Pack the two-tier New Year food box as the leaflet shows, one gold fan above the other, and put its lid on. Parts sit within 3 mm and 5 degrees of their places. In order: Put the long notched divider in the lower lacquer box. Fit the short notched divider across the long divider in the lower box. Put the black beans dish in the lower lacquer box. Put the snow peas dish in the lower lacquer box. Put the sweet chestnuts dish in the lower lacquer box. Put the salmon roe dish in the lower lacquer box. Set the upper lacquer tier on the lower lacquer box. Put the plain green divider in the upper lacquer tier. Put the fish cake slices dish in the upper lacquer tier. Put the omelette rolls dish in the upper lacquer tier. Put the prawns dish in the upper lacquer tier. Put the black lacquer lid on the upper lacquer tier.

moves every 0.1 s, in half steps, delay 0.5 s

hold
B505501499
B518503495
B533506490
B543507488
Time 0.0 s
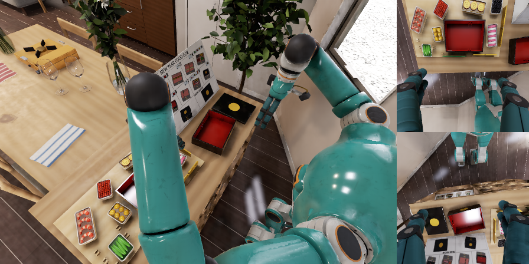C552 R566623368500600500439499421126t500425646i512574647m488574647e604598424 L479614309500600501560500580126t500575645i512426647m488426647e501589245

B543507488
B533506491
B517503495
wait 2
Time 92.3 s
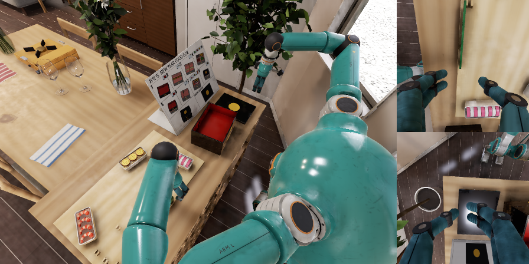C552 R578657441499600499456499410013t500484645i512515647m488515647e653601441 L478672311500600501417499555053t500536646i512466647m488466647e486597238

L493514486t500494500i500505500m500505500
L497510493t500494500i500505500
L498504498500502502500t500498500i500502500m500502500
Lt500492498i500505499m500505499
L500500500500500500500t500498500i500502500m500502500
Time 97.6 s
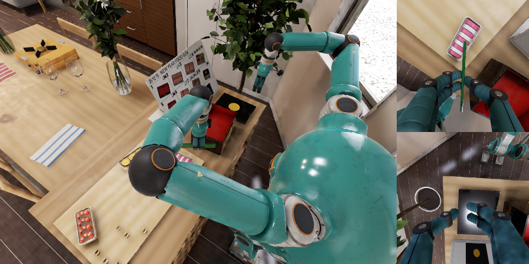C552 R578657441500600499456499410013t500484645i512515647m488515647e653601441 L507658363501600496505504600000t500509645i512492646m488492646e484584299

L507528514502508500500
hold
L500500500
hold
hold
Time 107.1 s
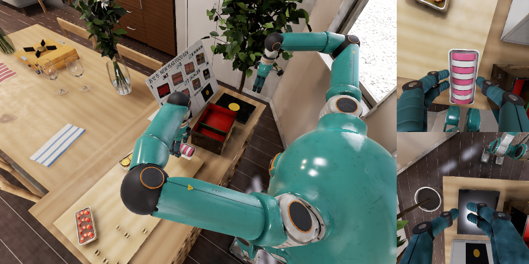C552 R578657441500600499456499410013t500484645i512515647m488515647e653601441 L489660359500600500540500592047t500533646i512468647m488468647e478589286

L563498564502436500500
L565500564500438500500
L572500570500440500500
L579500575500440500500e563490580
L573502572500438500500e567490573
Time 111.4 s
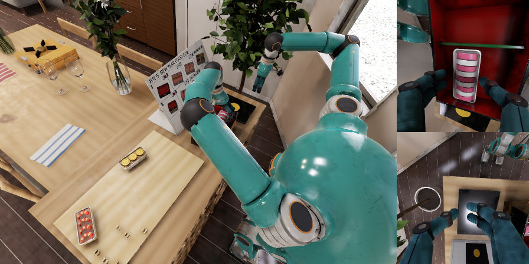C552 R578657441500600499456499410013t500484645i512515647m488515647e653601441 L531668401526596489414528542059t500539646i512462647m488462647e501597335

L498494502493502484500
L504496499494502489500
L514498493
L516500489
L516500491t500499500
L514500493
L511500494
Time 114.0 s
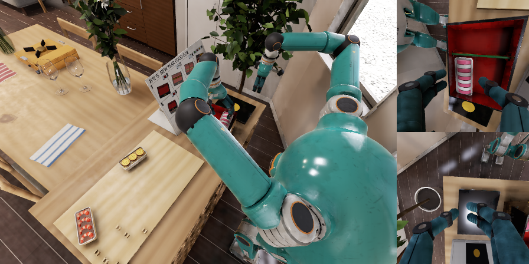C552 R578657441499600499456499410013t500484645i512515647m488515647e653601441 L523656393528595487416531545059t500538646i512462647m488462647e496591327

L382526448506510511500
L384524450506510509500
L386526450508510510500
L386526450508510512500
L384524448508510512500e481514462
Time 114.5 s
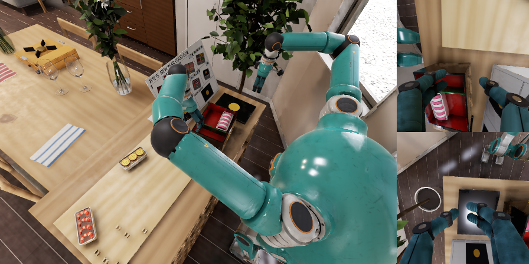C552 R578657441499600499456499410013t500484645i512515647m488515647e653601441 L490662378518598490419520555060t500539645i512462647m488462647e484593310

L384526448506510509500
L389528453507508507500
L406534459507508507500
L433532470507508507500
L464520485505506505500
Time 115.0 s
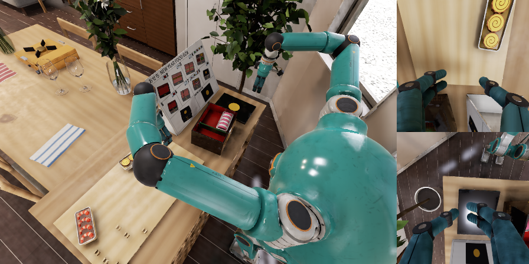C552 R578657441499600499456499410013t500484645i512515647m488515647e653601441 L458669364507600495423509564060t500539645i512462647m488462647e477598297

hold
L500500502500500502500
hold
hold
hold
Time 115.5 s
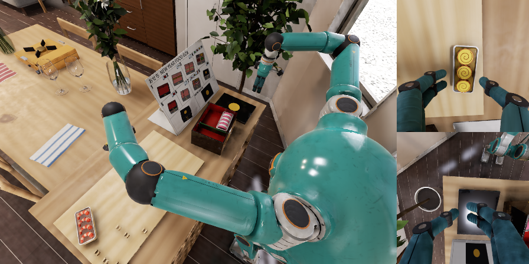C552 R578657441500600499456499410013t500484645i512515647m488515647e653601441 L436676354502600501428501569060t500539645i512462647m488462647e474605291

hold
L502508498
L503516496
L501528496
L500534500
L500524502
hold
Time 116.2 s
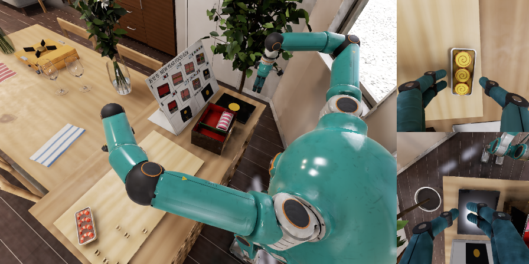C552 R578657441500600499456499410013t500484645i512515647m488515647e653601441 L436677354501600500428500570060t500539645i512462647m488462647e474605291

hold
Lt500496500i500504500m500504500
Lt500490500i500511500m500505500
Lt500495500i500505500m500505500
Lt500499500i500505500m500505500
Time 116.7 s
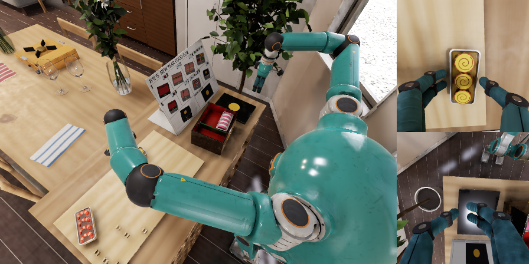C552 R578657441500600499456499410013t500484645i512515647m488515647e653601441 L436683354501600500428501570060t500539645i512462647m488462647e474607291

Lt500501500i500501500m500506500
Lt500498500m500501500
L500500500t500493499i500503499m500502499
Lt500490498i500506499m500504499
Lt500490498i500507499m500506499
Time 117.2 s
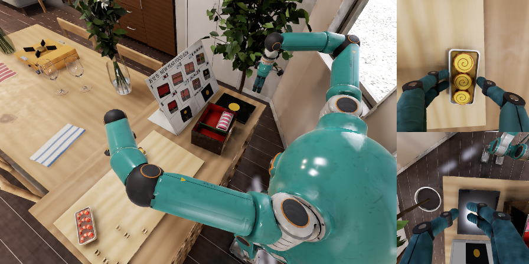C552 R578657441500600499456499410013t500484645i512515647m488515647e653601441 L436683354501600500428500570050t500535646i512468647m488468647e474607291

Lt500490498i500508498m500507498
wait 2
L500488500i500507499m500507499
L502474500
L511452506500498500500
L527440516498496500500
L558438534500494500500e513454509
L588446550500490500500
L602454559500490500500
L606464560498490500500
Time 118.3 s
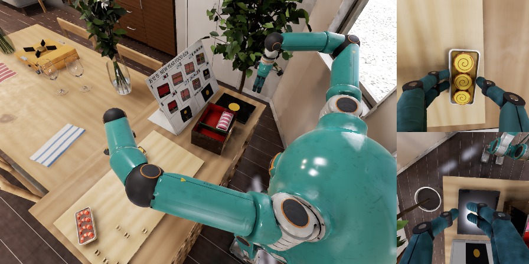C552 R578657441500600499456499410013t500484645i512515647m488515647e653601441 L436679354501600500428500569047t500533645i512468647m488468646e474605291

L606466560498490500500
L606466560500488500500
L606466560500488500500
L608468561500490498500e538470557
L608468563500490498500
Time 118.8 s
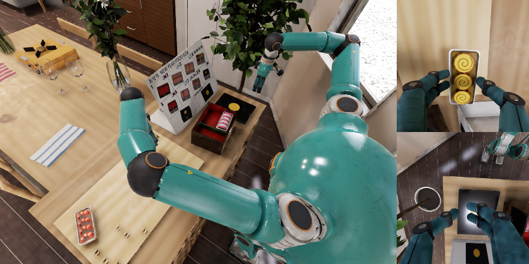C552 R578657441500600499456499410013t500484645i512515647m488515647e653601441 L457665366501600500423500564047t500533645i512468647m488468647e478594296

L606466562500488500500
L606466562500488500500
L606472562500490500500
L604486560500488500500
L603504557502488498500
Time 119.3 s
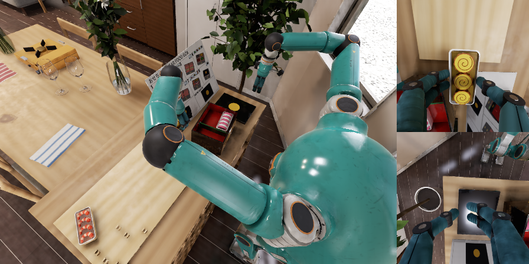C552 R578657441500600499456499410013t500484645i512515647m488515647e653601441 L486656383501600500417501555047t500533645i512468647m488468647e487587310

L571534541502492500500
L536552522
L511538506
L502512500
hold
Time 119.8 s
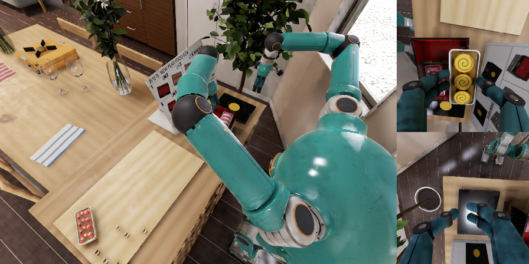C552 R578657441500600499456499410013t500484645i512515647m488515647e653601441 L516650400501600500411501545047t500533645i512468647m488468647e502584329

hold
hold
hold
hold
L498510500498500491500
